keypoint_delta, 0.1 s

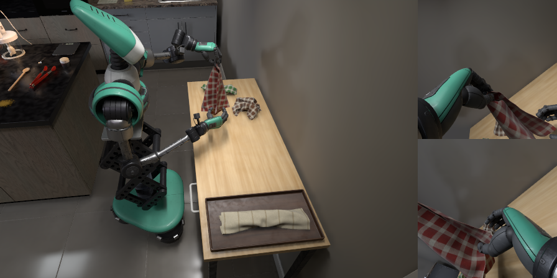R 48 839 1076, 12 0 99, 99 1 -12, 50, tips 15 14 124, 21 79 125, 4 79 125, -13 80 122, -28 82 109. L 43 608 1144, 50 87 -3, -86 50 6, 0, tips 17 -38 124, 21 -52 126, 5 -49 126, -13 -47 122, -28 -49 109. Base. Camera 1863, 0 70 71, 100 0 0

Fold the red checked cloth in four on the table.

R501500502493501501502500501t500500500i500500500m500501500r500501500l500501500 L500500500t501474488i498517493m500510495r500500500l500500500 B500500500
